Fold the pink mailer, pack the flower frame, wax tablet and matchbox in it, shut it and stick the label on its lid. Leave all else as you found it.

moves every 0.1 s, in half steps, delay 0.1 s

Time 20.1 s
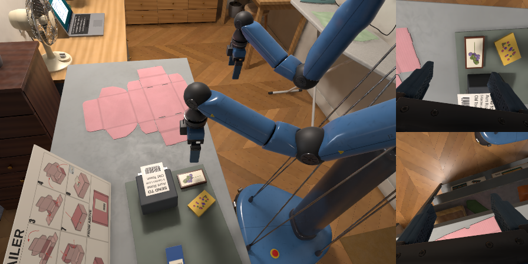C550 R550672489500600500508500400094e608638440 L505671376500600500508500400094e578622345

hold
B500498500
B501494501
B503487503
B505480505
B506474506
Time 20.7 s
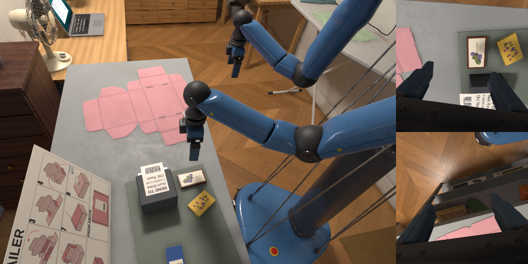C550 R548672491500600500509500400094e607638443 L504671378500600500508500400094e578622348

R497504507 B507469507
B509463508
B510458510
B511454511
B512450511
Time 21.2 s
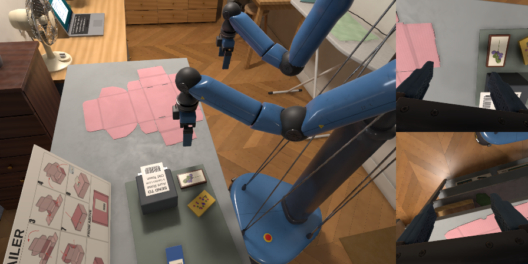C550 R538672508500600500512500401094e599638460 L498671394500600500512500401094e573622364

B513446512
B513443513
B514440514
B515437515
B515436515
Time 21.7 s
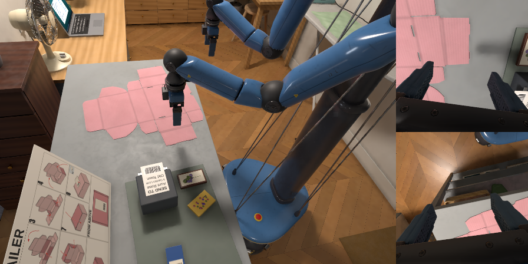C550 R521672534500600500517500401094e586638488 L487671417500600500517500401094e563622390

B515436514
B515436514
B515437515
B515438515
B514440514
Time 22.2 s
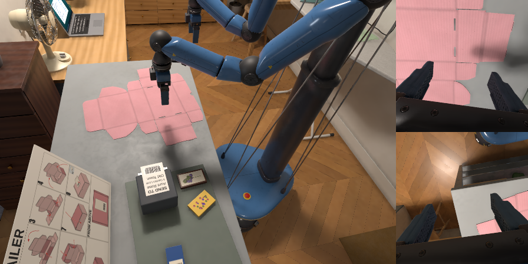C550 R501672562500600500523500403094e568638519 L473671443500600500522500403094e551622421

B513442513
B513446512
B512449511
B511453511
B510457510
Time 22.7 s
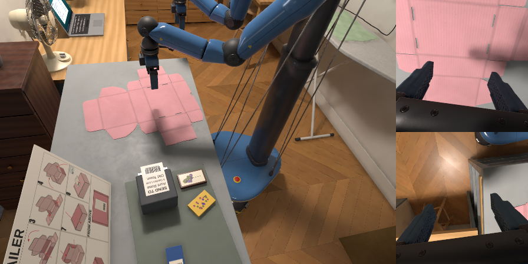C550 R482672585500600500527500404094e550638546 L460671465500600500527500404094e539622447

B509462509
B507468507
B506474506
B504480505
B503486503
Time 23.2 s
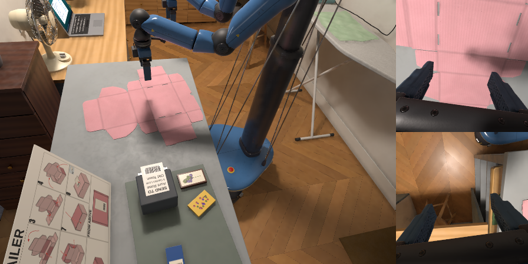C550 R470672598500600500530500405094e539638562 L451671478500600500530500405094e530622463

B502493501
hold
hold
hold
hold
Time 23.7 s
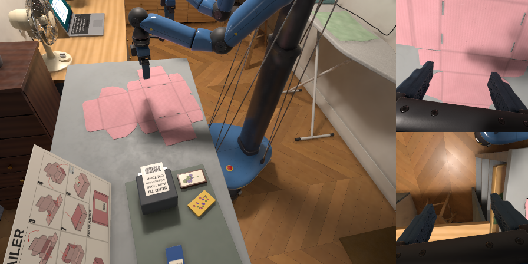C550 R468672599500600500531500405094e536638566 L450671479500600500530500405094e529622466

hold
hold
R497510458 L509516461500498500484
R497518414500498500496 L518530420500498500469
R498520398 L522536405500498500500
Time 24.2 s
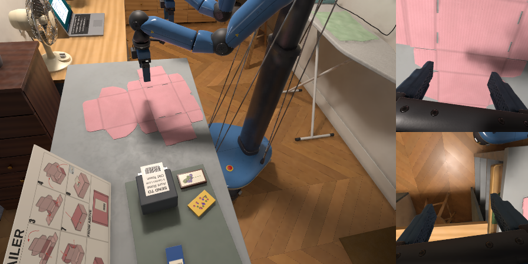C550 R468674593500600500531500405094e538638564 L452674474500600500531500405094e530623464

R496518396500498500495 L521536403500496500460
R496520399 L521536406500496500460
R496522402498498501500 L520536411500498500460
R495522405 L519534414498498501467
R495522405498498501496 L520534411498496501466
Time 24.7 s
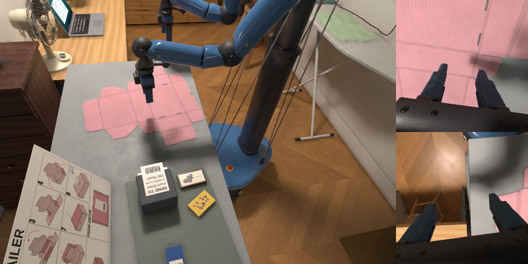C550 R467680565500600501533501405089e544639560 L457684447500600501533500406043e536627454

R494522400 L520536409
R496520399 L520536409500498500479
R496520399498498501500 L520536409500496500500
R494520400498498501496 L518532415
R493520401497498500500 L511518450
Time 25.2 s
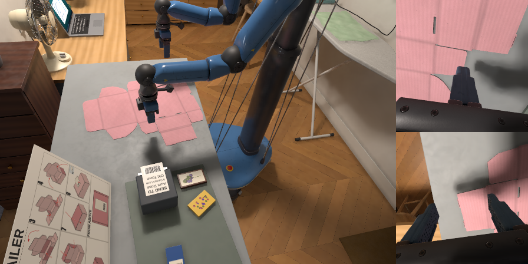C550 R466686538500600501534501406081e543639559 L463694422500600501536501407000e539628446

R493522401 L504504485
R494520403498498501500
R496520402498498501497
R496520399
R493520399500498500500
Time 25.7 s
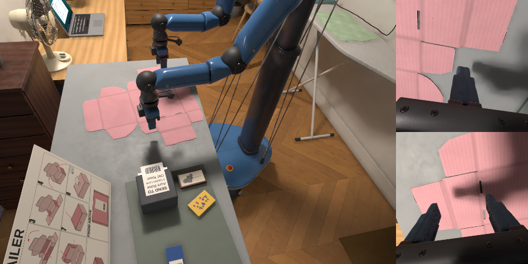C550 R465692511500600501535501406078e534638552 L464696418500600500536500407000e539628443

R493520399
R495518408497498500500
R496510444
R499502481498500501497
R502498499498500501497
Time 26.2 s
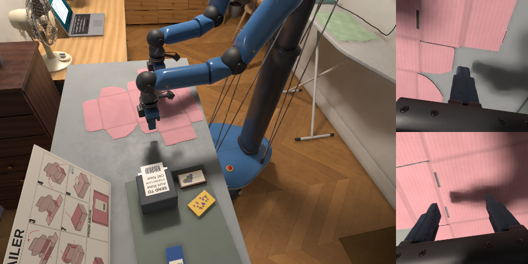C550 R464697489500600501537501407078e525634541 L464696418500600500536500407000e539628443

hold
hold
hold
hold
hold
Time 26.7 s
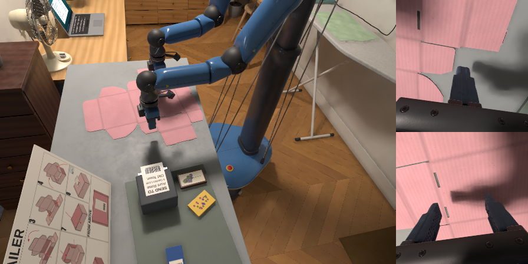C550 R464696490500600500537500407075e525634541 L464696418500600500536500407000e539628443

R500536500 L500530500
R500568500 L502554499
R500556500 L502540499
R499530498
R502520499
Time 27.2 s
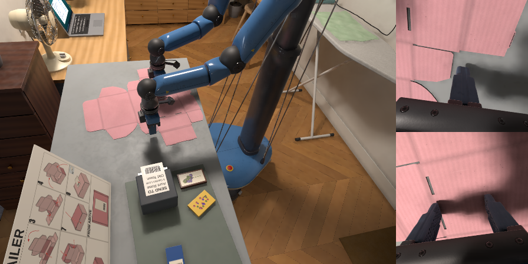C550 R464707489500600500537500407075e524633540 L464704418500600500536500407000e538627443

R503518500
R501516502
hold
hold
hold
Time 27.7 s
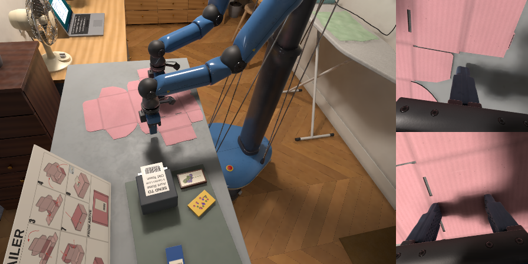C550 R463708489500600500537500407075e523633539 L464703418500600500536500407000e538627443

hold
hold
L496500498
L493502497
hold
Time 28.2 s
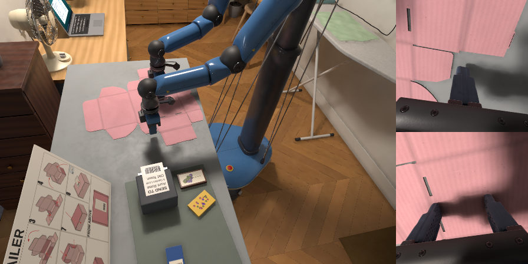C550 R463708489500600500537500407075e523633539 L464703418500600500536500407000e538627443

hold
hold
L498506497
L498512497
L496524501
L494534509
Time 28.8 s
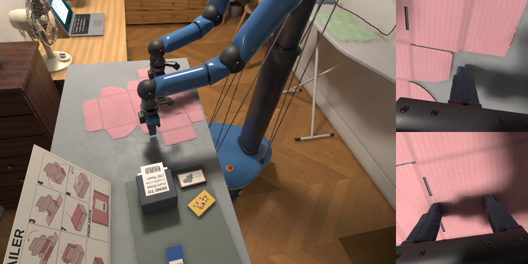C550 R463708489500600500537500407075e523633539 L464705417500600500536500407000e537626442

L492524516
L490508517
L494496512
L495486506
L494474509
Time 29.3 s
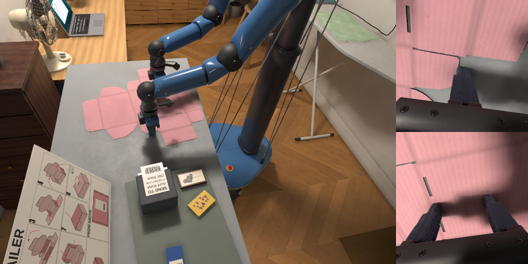C550 R463708489500600500537500407075e523633539 L463708420500600500537500407000e535625443

L492466513
L490462520
L487458529
L482462540
L480470547
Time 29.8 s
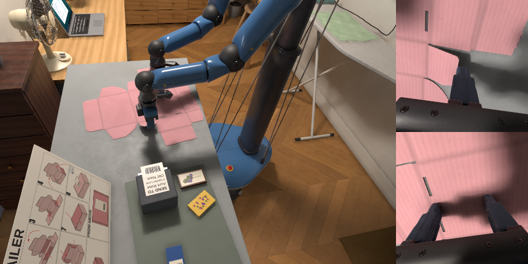C550 R463708489500600500537500407075e523633539 L461698424500600499537499407000e537627445

L477482554
L475494558
L477506556
R502516503 L478510551
L480520547
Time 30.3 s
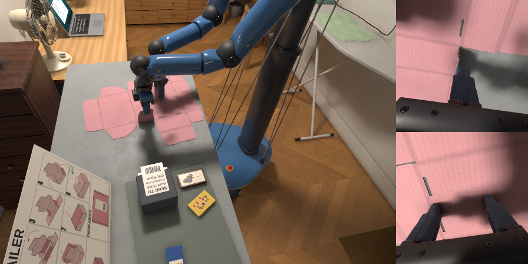C550 R463708489500600500537500407075e523633539 L456693438500600500536500407000e534626450

L480530544
L482536540
L483540535
L488540524
L494532512
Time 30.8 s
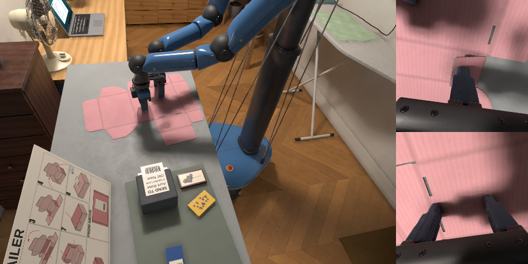C550 R463708489500600500537500407075e523633539 L451701449500600500536500407000e528622454

L500500493
L506468478
L513456466
L514460458
L519472444
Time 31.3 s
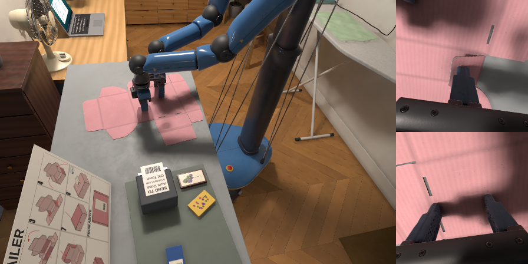C550 R463708489500600500537500407075e523633539 L452699447499600500536500407000e530623453

L523482434
L526492430
L530504436
L553512467
L580518498
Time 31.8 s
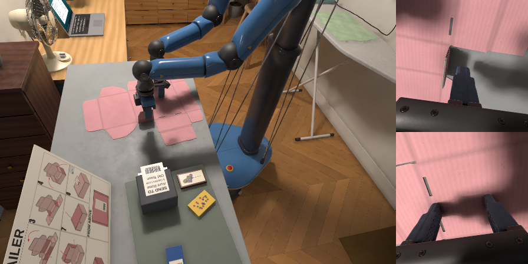C550 R463708489500600500537500407075e523633539 L459695430499600500536501407000e537627447

L593520512
L592520515
L592520515
L592520515
L594520513
